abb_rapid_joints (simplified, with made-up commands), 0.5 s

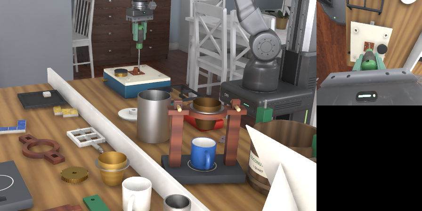R joints 36 34 77 0 69 41, 443 -356 1015, 0 1 -100, 97 23 0, 33. Torso joints 453. Base. Camera 1314 1323 1403, -47 -81 -34, -87 49 4
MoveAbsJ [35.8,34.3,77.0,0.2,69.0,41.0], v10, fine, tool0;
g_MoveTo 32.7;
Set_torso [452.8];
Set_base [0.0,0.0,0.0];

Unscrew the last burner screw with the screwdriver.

MoveAbsJ [35.6,34.0,77.6,0.1,68.4,106.1], v10, fine, tool0;
g_MoveTo 23.0;
